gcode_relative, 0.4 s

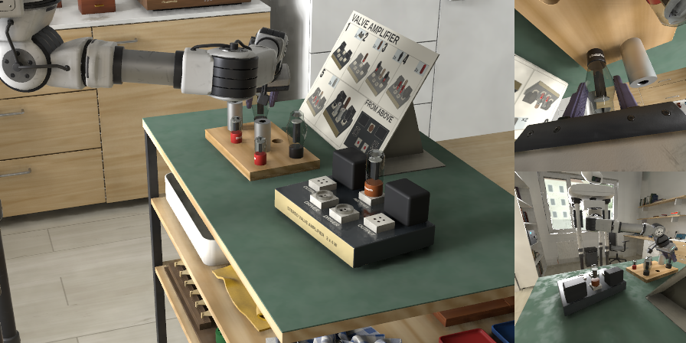R 760 359 86, 5 60 -80, -100 8 -1, 45. Base. Camera 262 -1538 773, 23 89 -41, 97 -25 0

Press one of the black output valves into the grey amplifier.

G91 G1 X-2.3 Y-27.9 Z64.1 A0.0 B0.0 C-3.8 S35.0
